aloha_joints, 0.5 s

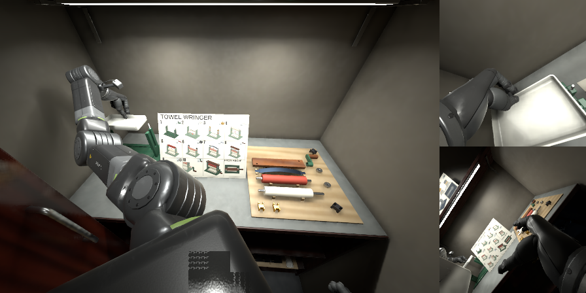R joints -31 12 -2 139 -86 58 -162, 197 -20 182, -28 96 6, 96 27 3, 96, tips 15 -12 123, 21 106 124, 4 106 125, -13 107 122, -28 104 102. L joints 116 122 -58 49 55 -87 -25, -95 862 223, -1 -7 -100, -47 -88 6, 0, tips 15 -40 124, 24 -51 126, 6 -51 125, -10 -43 56, -22 -42 51. Torso joints 388. Base. Head 63 41. Camera 24 79 588, 34 67 -66, 89 -45 0
[2.033, 2.133, -1.019, 0.856, 0.961, -1.512, -0.434, 0.00, 0.015, -0.040, 0.124, 0.024, -0.051, 0.126, 0.006, -0.051, 0.125, -0.010, -0.043, 0.056, -0.022, -0.042, 0.051, -0.538, 0.209, -0.041, 2.420, -1.506, 1.016, -2.829, 1.00, 0.015, -0.012, 0.123, 0.021, 0.106, 0.124, 0.004, 0.106, 0.125, -0.013, 0.107, 0.122, -0.028, 0.104, 0.102, 0.388, 0.000, 0.000, 0.000, 1.100, 0.720]

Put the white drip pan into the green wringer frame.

[2.184, 2.195, -1.170, 0.863, 0.963, -1.421, -0.479, 0.00, 0.022, -0.081, 0.099, 0.017, -0.028, 0.114, 0.004, -0.032, 0.113, -0.010, -0.044, 0.056, -0.022, -0.042, 0.051, -0.538, 0.209, -0.041, 2.420, -1.507, 1.016, -2.828, 1.00, 0.015, -0.012, 0.123, 0.021, 0.106, 0.124, 0.004, 0.106, 0.125, -0.013, 0.107, 0.122, -0.028, 0.104, 0.102, 0.388, 0.000, 0.000, 0.000, 1.099, 0.720]
